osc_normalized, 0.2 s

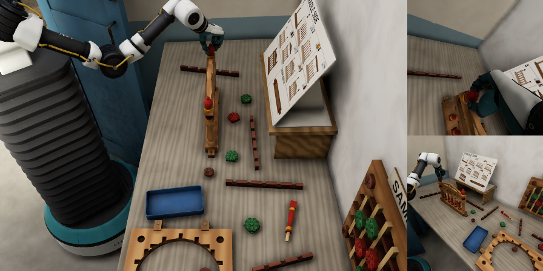R 637 -287 242, 0 -1 -100, 98 17 0, 22, tips 16 27 124, 24 66 125, 7 64 125, -10 42 56, -22 42 51. Base. Camera 13 -1303 1024, 33 60 -73, 84 -54 -6

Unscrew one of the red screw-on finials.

[0.006, -0.001, 0.000, 0.000, -0.007, 0.579, 0.84, 0.000, 0.000, 0.000, 0.000, 0.000, 0.000, 0.000, 0.000, 0.000, 0.000, 0.000, 0.000, 0.000, 0.000, 0.000, 0.000, 0.000, 0.000]
